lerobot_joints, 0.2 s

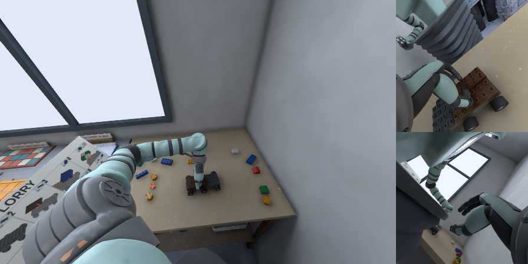R joints -33 33 -11 136 136 -58 -81, 198 -102 156, 29 82 -50, 17 47 87, 35, tips 13 16 104, 18 63 106, 4 64 105. L joints 30 59 -38 96 137 -118 -57, 333 300 40, -10 9 -99, 66 75 0, 16, tips 14 -19 90, 14 -59 91, 5 -38 54. Torso joints 283. Base. Head 40 35. Camera 103 57 623, 58 53 -63, 64 -77 -5
{"right_j1.pos": -32.8, "right_j2.pos": 32.8, "right_j3.pos": -11.2, "right_j4.pos": 135.7, "right_j5.pos": 136.2, "right_j6.pos": -58.1, "right_j7.pos": -80.7, "right_grip.pos": 43, "right_thumb_x.pos": 12.6, "right_thumb_y.pos": 15.7, "right_thumb_z.pos": 104.4, "right_index_x.pos": 17.7, "right_index_y.pos": 62.9, "right_index_z.pos": 105.6, "right_middle_x.pos": 3.7, "right_middle_y.pos": 63.6, "right_middle_z.pos": 105.1, "left_j1.pos": 29.9, "left_j2.pos": 59.4, "left_j3.pos": -37.8, "left_j4.pos": 96.0, "left_j5.pos": 137.3, "left_j6.pos": -117.6, "left_j7.pos": -57.5, "left_grip.pos": 20, "left_thumb_x.pos": 14.0, "left_thumb_y.pos": -19.4, "left_thumb_z.pos": 90.4, "left_index_x.pos": 14.0, "left_index_y.pos": -59.0, "left_index_z.pos": 91.4, "left_middle_x.pos": 5.1, "left_middle_y.pos": -37.8, "left_middle_z.pos": 54.0, "t1.pos": 283.0, "forward.pos": 0.0, "left.pos": 0.0, "turn_left.pos": 0.0, "pan.pos": 40.0, "tilt.pos": 35.0}

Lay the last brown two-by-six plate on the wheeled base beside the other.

{"right_j1.pos": -32.8, "right_j2.pos": 32.8, "right_j3.pos": -11.2, "right_j4.pos": 135.7, "right_j5.pos": 136.2, "right_j6.pos": -58.1, "right_j7.pos": -80.7, "right_grip.pos": 43, "right_thumb_x.pos": 12.7, "right_thumb_y.pos": 15.4, "right_thumb_z.pos": 104.5, "right_index_x.pos": 17.6, "right_index_y.pos": 63.1, "right_index_z.pos": 105.6, "right_middle_x.pos": 3.7, "right_middle_y.pos": 63.6, "right_middle_z.pos": 105.0, "left_j1.pos": 30.0, "left_j2.pos": 59.4, "left_j3.pos": -38.0, "left_j4.pos": 95.9, "left_j5.pos": 137.9, "left_j6.pos": -117.7, "left_j7.pos": -57.4, "left_grip.pos": 2, "left_thumb_x.pos": 14.0, "left_thumb_y.pos": -22.5, "left_thumb_z.pos": 89.3, "left_index_x.pos": 14.7, "left_index_y.pos": -54.6, "left_index_z.pos": 89.8, "left_middle_x.pos": 5.1, "left_middle_y.pos": -37.3, "left_middle_z.pos": 54.6, "t1.pos": 282.9, "forward.pos": 0.0, "left.pos": 0.0, "turn_left.pos": 0.0, "pan.pos": 39.9, "tilt.pos": 35.0}
